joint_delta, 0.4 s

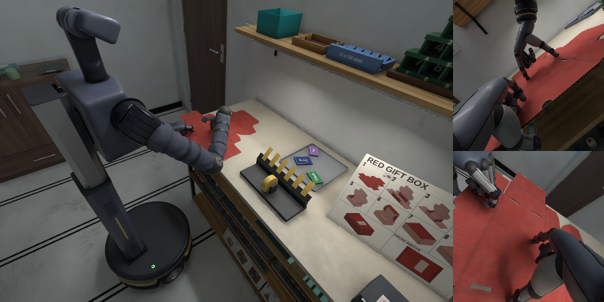R joints 38 21 -42 88 57 -73 -30, 543 -57 15, -1 -3 -100, 37 93 -3, 71, tips 15 -12 123, 15 105 123, 6 43 74, -10 40 66, -21 39 60. L joints 18 42 -72 121 -34 -53 76, 427 54 -7, 47 -18 -87, -80 33 -50, 27, tips 16 -17 106, 16 -76 108, 6 -43 74, -10 -40 66, -21 -39 60. Torso joints 710. Base. Camera -146 -823 807, 53 52 -67, 71 -70 2

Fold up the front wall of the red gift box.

R495495496483496511490501t500500500i500500500m500500500r500500501l500500501 L525499508517550486470499t500501500i500500500m500500500r500500500l500500500
